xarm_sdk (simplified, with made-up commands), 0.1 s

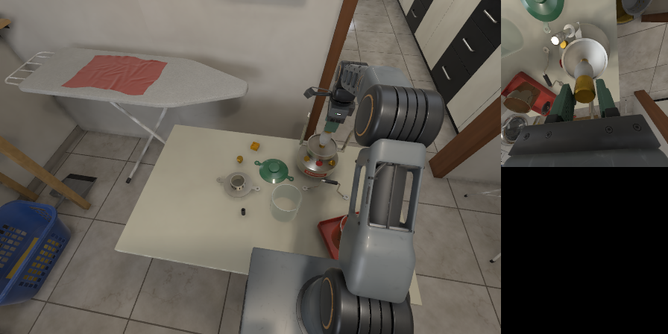R 621 -12 234, 0 0 -100, 99 -10 0, 38. Base. Camera 11 177 812, 56 8 -83, 15 -99 0
arm.set_servo_cartesian([621.1, -12.1, 234.5, -180.0, -0.2, 84.0])
arm.set_gripper_position(342)
base.move(0.0, 0.0, 0.0)

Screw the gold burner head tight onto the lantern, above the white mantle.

arm.set_servo_cartesian([620.8, -12.3, 234.4, -180.0, -0.2, 97.4])
arm.set_gripper_position(0)
